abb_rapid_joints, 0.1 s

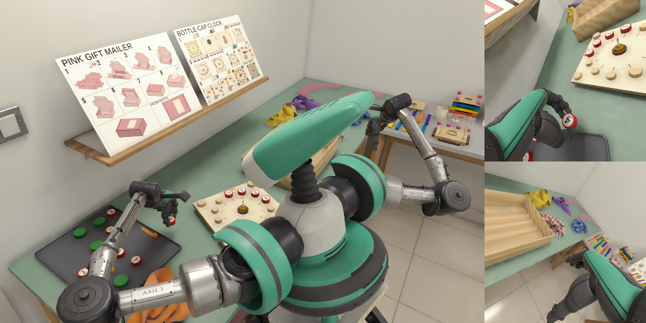R joints 125 138 -67 125 -101 96 -151, 223 -587 207, 1 2 -100, 65 -76 -1, 96, tips 15 -12 123, 21 106 124, 4 106 125, -13 107 122, -28 104 102. L joints 114 72 -92 124 92 -56 5, 490 164 90, 0 0 -100, -67 74 0, 23, tips 15 -27 124, 25 -65 125, 6 -64 124, -10 -42 57, -22 -41 51. Torso joints 130. Base. Camera -239 528 824, 61 -57 -55, -68 -73 1
T_ROB_R: MoveAbsJ [125.3,138.3,-66.7,125.3,-100.6,95.8,-150.8], vmax, fine, tool0;
T_ROB_R: g_MoveTo 96.0;
T_ROB_R: Set_thumb [15.0,-12.0,123.1];
T_ROB_R: Set_index [21.1,105.7,124.2];
T_ROB_R: Set_middle [4.0,106.3,125.3];
T_ROB_R: Set_ring [-12.5,106.7,121.6];
T_ROB_R: Set_little [-28.1,104.4,102.2];
T_ROB_L: MoveAbsJ [113.6,72.5,-92.1,124.2,91.6,-55.9,4.9], vmax, fine, tool0;
T_ROB_L: g_MoveTo 22.7;
T_ROB_L: Set_thumb [15.1,-26.6,124.0];
T_ROB_L: Set_index [24.7,-64.9,125.4];
T_ROB_L: Set_middle [6.5,-63.8,124.3];
T_ROB_L: Set_ring [-9.9,-42.0,56.6];
T_ROB_L: Set_little [-21.7,-41.1,51.4];
Set_torso [130.5];
Set_base [0.0,0.0,0.0];

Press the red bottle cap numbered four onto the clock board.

T_ROB_R: Set_thumb [14.9,-12.0,123.1];
T_ROB_L: MoveAbsJ [112.9,66.0,-89.8,125.3,95.6,-56.8,1.4], vmax, fine, tool0;
T_ROB_L: g_MoveTo 7.7;
T_ROB_L: Set_thumb [18.7,-50.2,116.0];
T_ROB_L: Set_index [21.5,-50.0,120.4];
T_ROB_L: Set_middle [5.4,-54.9,120.4];
T_ROB_L: Set_ring [-9.9,-42.7,55.8];
T_ROB_L: Set_little [-21.3,-40.9,51.6];
